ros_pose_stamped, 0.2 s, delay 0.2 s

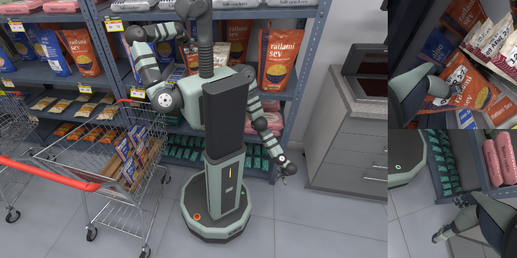R -213 -355 490, -19 -13 -97, 94 -30 -15, 81, tips 13 -10 103, 18 89 104, 3 90 105, -11 90 102. L 456 -121 1130, 19 -16 -97, -74 63 -25, 6, tips 14 -31 104, 18 -49 105, 3 -49 105, -10 -45 103. Base. Camera -704 392 1631, 69 -28 -67, -44 -89 -8
right_pose: {position: {x: -0.2135, y: -0.3555, z: 0.4897}, orientation: {x: -0.798, y: -0.592, z: 0.115, w: 0.006}}
right_gripper: {position: 0.0806}
right_thumb: {thumb_x: 0.0125, thumb_y: -0.0104, thumb_z: 0.1033}
right_index: {index_x: 0.0177, index_y: 0.0890, index_z: 0.1043}
right_middle: {middle_x: 0.0033, middle_y: 0.0896, middle_z: 0.1053}
right_ring: {ring_x: -0.0105, ring_y: 0.0899, ring_z: 0.1022}
left_pose: {position: {x: 0.4563, y: -0.1212, z: 1.1301}, orientation: {x: -0.417, y: 0.900, z: -0.115, w: 0.055}}
left_gripper: {position: 0.0061}
left_thumb: {thumb_x: 0.0140, thumb_y: -0.0305, thumb_z: 0.1043}
left_index: {index_x: 0.0179, index_y: -0.0495, index_z: 0.1053}
left_middle: {middle_x: 0.0033, middle_y: -0.0489, middle_z: 0.1049}
left_ring: {ring_x: -0.0102, ring_y: -0.0447, ring_z: 0.1025}
base: {forward: 0.0000, left: 0.0000, turn_left: 0.000}

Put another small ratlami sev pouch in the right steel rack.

right_pose: {position: {x: -0.2138, y: -0.3552, z: 0.4897}, orientation: {x: -0.798, y: -0.592, z: 0.115, w: 0.006}}
left_pose: {position: {x: 0.4800, y: -0.1425, z: 1.1045}, orientation: {x: -0.418, y: 0.899, z: -0.117, w: 0.056}}
left_gripper: {position: 0.0025}
left_thumb: {thumb_x: 0.0131, thumb_y: -0.0331, thumb_z: 0.1036}
left_index: {index_x: 0.0178, index_y: -0.0485, index_z: 0.1053}
left_middle: {middle_x: 0.0033, middle_y: -0.0487, middle_z: 0.1051}
left_ring: {ring_x: -0.0109, ring_y: -0.0446, ring_z: 0.1023}
